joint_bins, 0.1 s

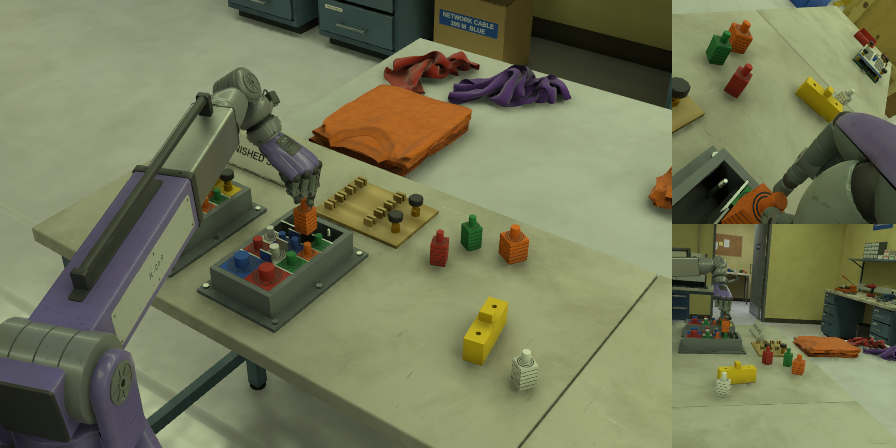R joints -44 95 169 -37 -101 96, 588 366 148, 0 1 -100, 54 -84 -1, 0, tips 15 38 122, 16 62 122, 7 33 71, -8 29 65, -17 31 57. Torso joints 652. Base. Camera -58 -935 1115, 39 72 -58, 87 -50 -3

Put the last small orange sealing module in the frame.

128 127 128 128 129 129 0 128 128 128 128 128 128 128 128 128 128 128 128 128 128 128 128 128 128 128
